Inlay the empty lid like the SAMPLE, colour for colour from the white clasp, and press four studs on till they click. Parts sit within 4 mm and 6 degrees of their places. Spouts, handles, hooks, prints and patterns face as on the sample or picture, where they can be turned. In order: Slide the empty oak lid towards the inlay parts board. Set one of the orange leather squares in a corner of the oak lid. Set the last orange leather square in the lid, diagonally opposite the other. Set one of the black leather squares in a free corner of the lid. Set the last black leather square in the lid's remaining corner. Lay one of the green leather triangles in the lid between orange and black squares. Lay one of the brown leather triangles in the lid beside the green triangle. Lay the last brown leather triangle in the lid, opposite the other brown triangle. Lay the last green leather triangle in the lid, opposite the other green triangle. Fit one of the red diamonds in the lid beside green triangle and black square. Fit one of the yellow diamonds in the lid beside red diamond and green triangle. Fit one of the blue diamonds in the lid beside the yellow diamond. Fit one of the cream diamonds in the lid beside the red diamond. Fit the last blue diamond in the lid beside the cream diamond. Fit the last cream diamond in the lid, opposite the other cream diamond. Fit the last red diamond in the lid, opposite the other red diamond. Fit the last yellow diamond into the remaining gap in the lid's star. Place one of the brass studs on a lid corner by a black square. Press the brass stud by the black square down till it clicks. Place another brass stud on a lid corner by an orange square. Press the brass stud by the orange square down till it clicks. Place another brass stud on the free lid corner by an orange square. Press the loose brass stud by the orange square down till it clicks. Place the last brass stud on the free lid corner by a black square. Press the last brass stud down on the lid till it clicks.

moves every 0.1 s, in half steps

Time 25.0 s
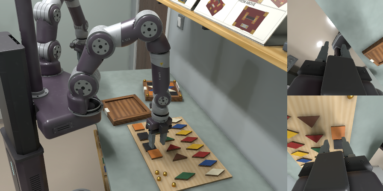C529 R528683464501600500412501452043e509558462 L421658608500600500582500443042e409544569

R499500498500500500503
hold
hold
R497498499500500500512
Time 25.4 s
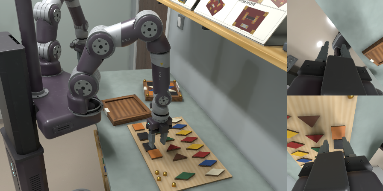C529 R528683463501600500412501452046e509558462 L421658608500600500582500443042e409544569

hold
hold
hold
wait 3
R496502487500508500500
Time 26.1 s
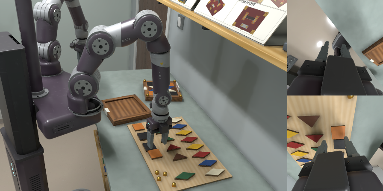C529 R528683463501600500412501453058e509558462 L421658608500600500582500443042e409544569

R492508475500516500500
R491514473502520499500
R494516481502518499500
R496514489
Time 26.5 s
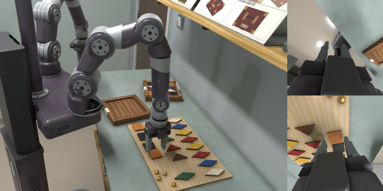C529 R527686459501600501407501464058e510560458 L421658608500600500582500443042e409544569

R499510496500504500500
R497504499
hold
hold
hold
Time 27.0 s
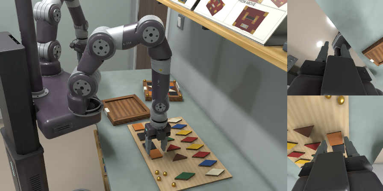C529 R527687459501600500406501465058e511562458 L421658608500600500582500443042e409544569

R497502499
R497506499499498498500
R499510498497496499500
R500510500
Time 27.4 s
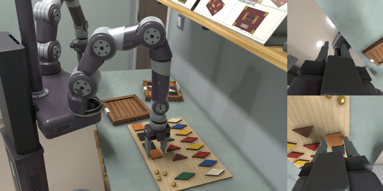C529 R527689459501600500407501463058e512563458 L421658608500600500582500443042e409544569

R500510500
R499508498
R497510499
R497510499
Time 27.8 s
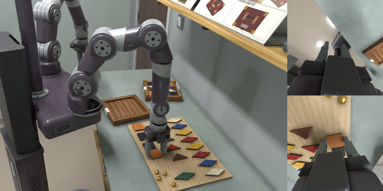C529 R527692459501600499407501463058e513565459 L421658608500600500582500443042e409544569

R499508498
R499504498
hold
R497502499
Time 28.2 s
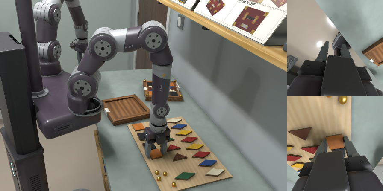C529 R527693459501600499407501463058e513566459 L421658608500600500582500443042e409544569

hold
R499502498
R500502500
hold
R497498499
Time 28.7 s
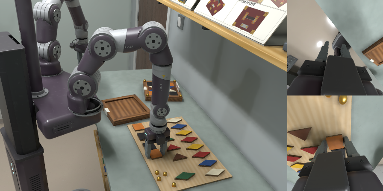C529 R527693459501600499407501463058e514567459 L421658608500600500582500443042e409544569

hold
hold
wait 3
R500496500
R500496500500500500487
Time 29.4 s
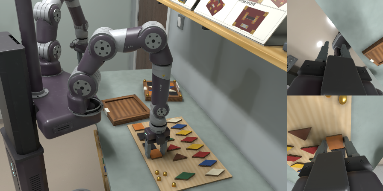C529 R527693459501600499407501463057e513567459 L421658608500600500582500443042e409544569

hold
R497498499
hold
R497498499500500500494
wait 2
R499486498
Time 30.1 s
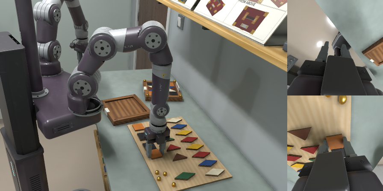C529 R527693459501600499407501463049e513566459 L421658608500600500582500443042e409544569

R501474502502498499500
R503464514502488499500
R507460527500478500500
R513456551500468500500
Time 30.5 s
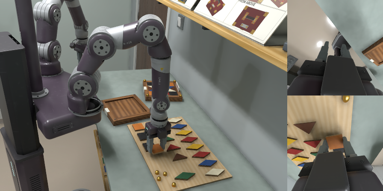C529 R528686461502600500410501456049e510560461 L421658608500600500582500443042e409544569

R510458573501462502500
R499468591500460500500
R482482601500458500500
R468492604502458499500
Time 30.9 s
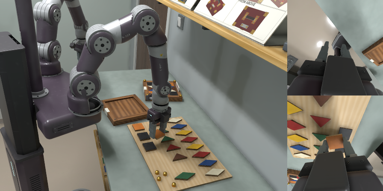C529 R528680479502600499426500433049e505556473 L421658608500600500582500443042e409544569

R459496605503460501500
R456498601503460501500
R454500602503458501500
R456500601503458501500
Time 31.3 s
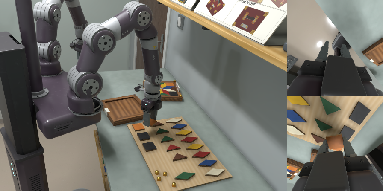C529 R520679501502600499449500414049e498556487 L421658608500600500582500443042e409544569

R456498601503460501500
R456498601501460502500
R457500603501460502500
R457500603503458501500
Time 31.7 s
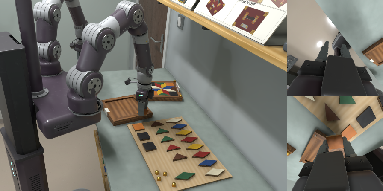C529 R511679522502600499476500403049e491558499 L421658608500600500582500443042e409544569

R459498603503458501500
R459498603503458501500
R461500602503460501500
R462500599501460502500
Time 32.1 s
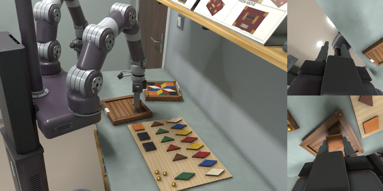C529 R503679544502600500506500400049e484563510 L421658608500600500582500443042e409544569

R464500594501460502500
R470504580503458501500
R477510563503460501500
R484516539503466501500
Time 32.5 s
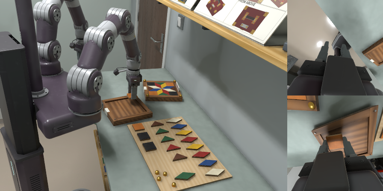C529 R497680561501600500534499406049e480569519 L421658609500600500582500443042e409544569

R491520522502474499500
R496516508502484499500
R500510500
R501504497
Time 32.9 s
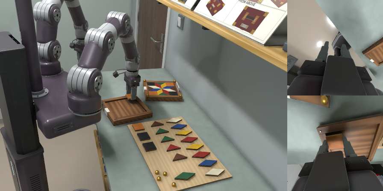C529 R496683564501600501546500411049e480573521 L421658608501600500582500443042e409544569

hold
hold
R499498498
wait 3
R501498496
hold
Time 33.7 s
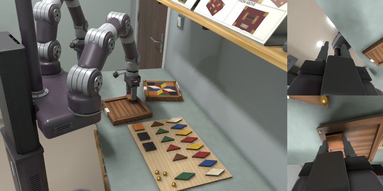C529 R496684564501600501546500411049e480573521 L421658608501600500582500443042e409544569

hold
R501498497
hold
R500500500
R499502503501500502500
R497506503
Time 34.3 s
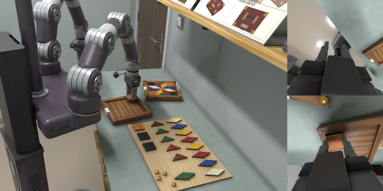C529 R496684565501600501546500411049e480573521 L421658608501600500582500443042e409544569

R498508501
R499508496
R501508496
R499506498
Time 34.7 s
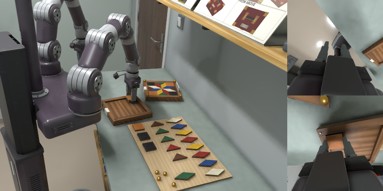C529 R496686565500600501546501411049e480575522 L421658608501600500582500443042e409544569

R499504498
R499502498
R502502499
hold
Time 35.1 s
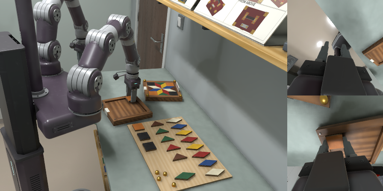C529 R496687565500600501546501411049e480576522 L421658608501600500582500443042e409544569

R500498500
R499498498500500500510
R499498498500500500503
hold
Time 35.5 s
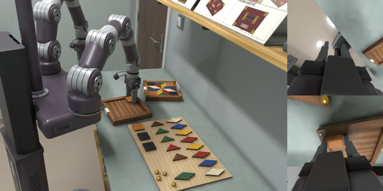C529 R496687565500600501546500411059e480576523 L421658608501600500582500443042e409544569

hold
hold
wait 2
R499488496
R500478494
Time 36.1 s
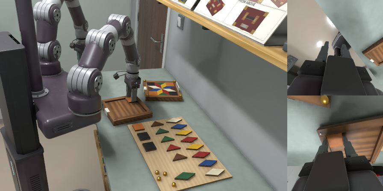C529 R496686565500600501546501411052e480575522 L421658609500600500582500443042e409544569

R503466484
R507460470500502500506
R510470448500504500500
R514482428500504500500
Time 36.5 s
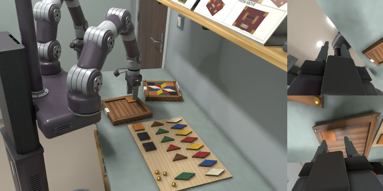C529 R498679558500600501544501410058e480568518 L421658608501600500582499443042e409544569

R519494411500504500500
R522498402500506500500
R522498397
R522498396497504499500
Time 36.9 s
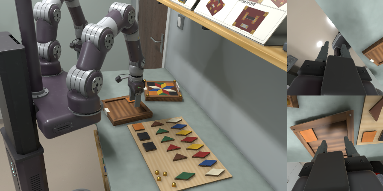C529 R502679538500600502541501409058e484561508 L421658608501600500582499443042e409544569

R522502396497504499500
R524508397498506501500
R524514401
R521518406498504501500
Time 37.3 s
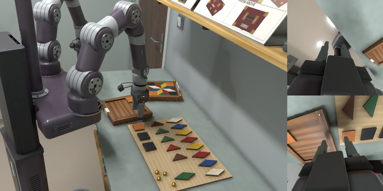C529 R506681517500600501538501408058e490558499 L421658608501600500582499443042e409544569

R515520419497506499500
R508522436
R503522459499504498500
R500520475
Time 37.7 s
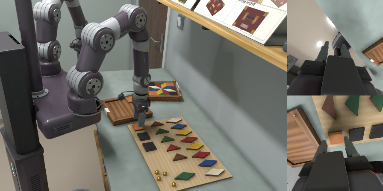C529 R508686506501600501535501406058e495560494 L421658608501600500582500443042e409544569

R500514487
R500510494
hold
hold
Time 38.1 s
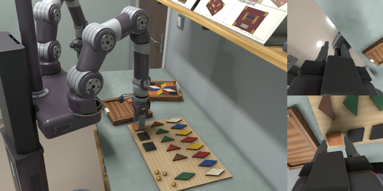C529 R508688505501600500535500406058e497562494 L421658608500600500582500443042e409544569

hold
R500502500
R499506503500502500500
R499508503
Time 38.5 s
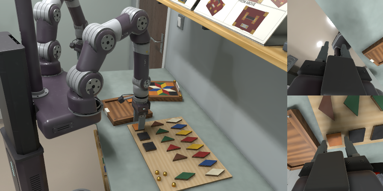C529 R508689506501600500534500406058e497563495 L421658608500600500582500443042e409544569

R498510501
R500510500
R499510498
R499510498
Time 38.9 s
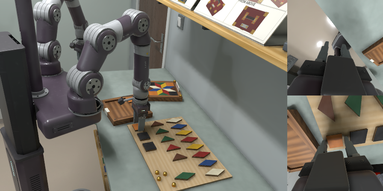C529 R508691506501600500534500406058e498565496 L421658608501600500582500443042e409544569

R499508498
R499506498
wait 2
R499498498500500500487
hold
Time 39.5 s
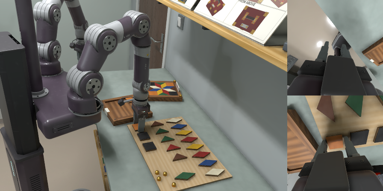C529 R508692506501600500534500406058e498566497 L421658608500600500582500443042e409544569

hold
hold
hold
hold
hold
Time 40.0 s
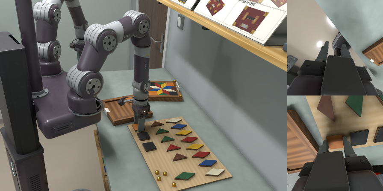C529 R508692506501600500534500406049e498566497 L421658608500600500582500443042e409544569

hold
R499488498500500500494
R497474499
R490464508500498500500
R478460522502496499500
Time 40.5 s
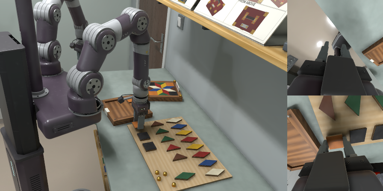C529 R508688507501600500535500406049e496562496 L421658608500600500582500443042e409544569

R460456537500494500500
R443458551500492500500
R430470555501492502500
R422484556501492502500
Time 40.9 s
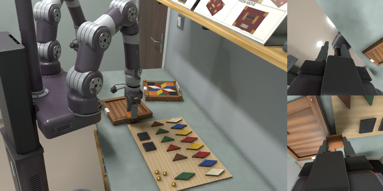C529 R497680516501600500539500408049e484556499 L421658608500600500582500443042e409544569

R429500545501492502500
R441510533501492502500
R460518518501494502500
R475520508501494502500
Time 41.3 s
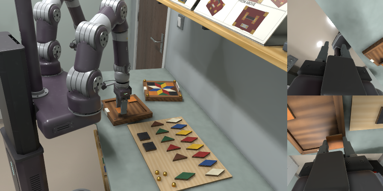C529 R485681524501600500544500410049e476557505 L421658609500600500582500443042e409544569

R488516502
R496510501
R499504498
hold
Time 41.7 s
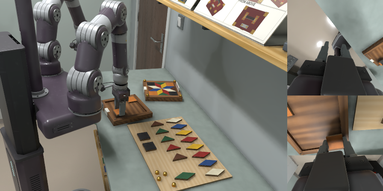C529 R483684525500600500546500411049e476559507 L421658608500600500582500443042e409544569

hold
hold
R499500498
R498504501502500499500
R498506501
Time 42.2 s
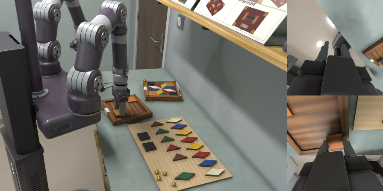C529 R483685525500600501546500411049e476560507 L421658608501600500582500443042e409544569

R500506500
R499506498
R499506498
R499506498
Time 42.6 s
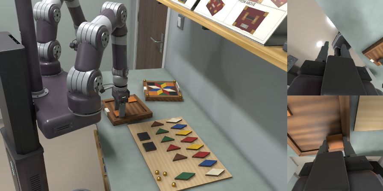C529 R483686525500600501546501411049e476561508 L421658608501600500582500443042e409544569

R499504498
R501502496
R499500492
R497500492
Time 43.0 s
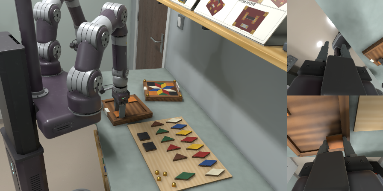C529 R483687525500600501546501411049e477562509 L421658608501600500582500443042e409544569

hold
R499500496500500500510
R499498498500500500503
hold
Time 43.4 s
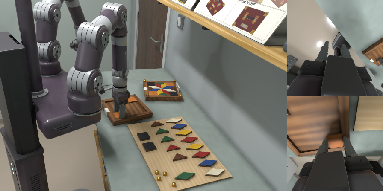C529 R483687525500600501546500411052e477562509 L421658608501600500582500443042e409544569

hold
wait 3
R501490496
R503478495
R513468489
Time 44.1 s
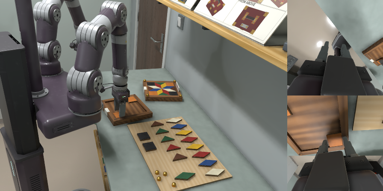C529 R483684524500600501546501411052e476560507 L421658609500600500582499443042e409544569

R528462482500502500506
R549470469500504500500
R564484453500506500500
R578494438
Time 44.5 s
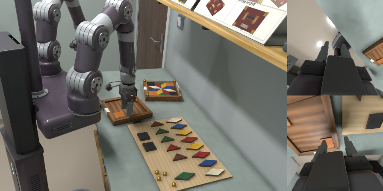C529 R494679517500600501543501410058e481555500 L421658608501600500582499443042e409544569

R582498426500504500500
R581500414499504498500
R574500407499506498500
R564504402497506499500
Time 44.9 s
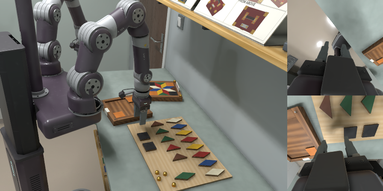C529 R510679500500600502540502408058e493555488 L421658608501600500582499443042e409544569

R556508397497504499500
R546514394497504499500
R537520397497504499500
R525522411499506498500
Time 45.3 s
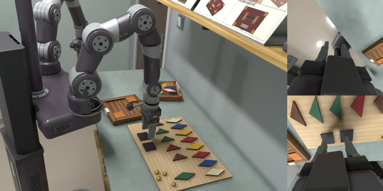C529 R519683479500600501537501407058e503557475 L421658608501600500582499443042e409544569

R514522430
R507520451497504499500
R502520470497504499500
R499518485
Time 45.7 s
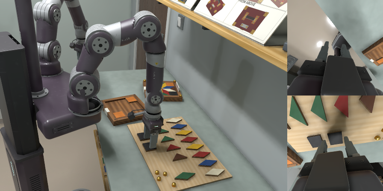C529 R521687470501600500534500406058e507560468 L421658608501600500582500443042e409544569

R500512494
hold
hold
hold
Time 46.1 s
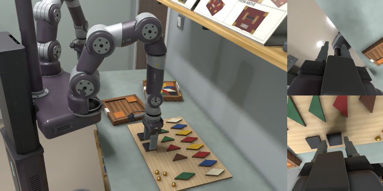C529 R521688470501600500534500406058e509562467 L421658608500600500582500443042e409544569

hold
R498500501
R498504501e494506502 Le501500502
R498508501e496510501
R497510499e496512501 Le501500502
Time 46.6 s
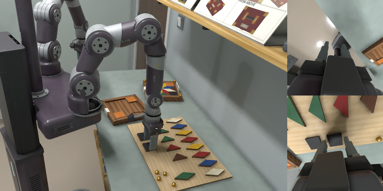C529 R521689470501600500534500406058e508563468 L421658608500600500582500443042e409544569

R497510499e501512502
R499510498e498510501 Le501500502
R500510500e501510502
R499508498e496510499 Le501500502
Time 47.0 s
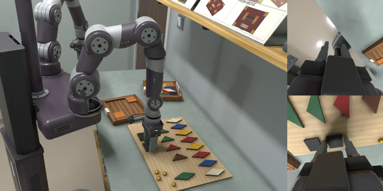C529 R521692470501600500534500406058e508565468 L421658608500600500582500443042e409544569

R497506499
R497502499
hold
R499498498500498500487
